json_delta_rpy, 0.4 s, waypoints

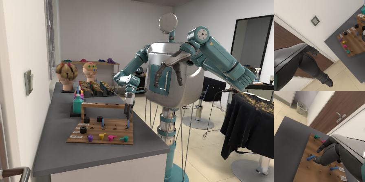R 421 79 83, 4 3 -100, 76 64 5, 9, tips 15 30 124, 16 64 126, 6 44 75. L 438 381 339, 0 0 -100, -97 26 0, 96, tips 15 12 123, 21 -106 124, 4 -106 125. Base. Camera 976 883 476, -58 -78 -24, -81 59 6

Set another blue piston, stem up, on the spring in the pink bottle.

{"right": {"position": {"x": 0.6, "y": 1.1, "z": -21.4}, "thumb": {"thumb_x": 0.0, "thumb_y": 1.3, "thumb_z": 0.0}, "index": {"index_x": 0.0, "index_y": -2.1, "index_z": 0.0}, "middle": {"middle_x": 0.0, "middle_y": 0.0, "middle_z": 0.2}}, "left": {"position": {"x": 0.1, "y": -0.1, "z": 0.0}}}
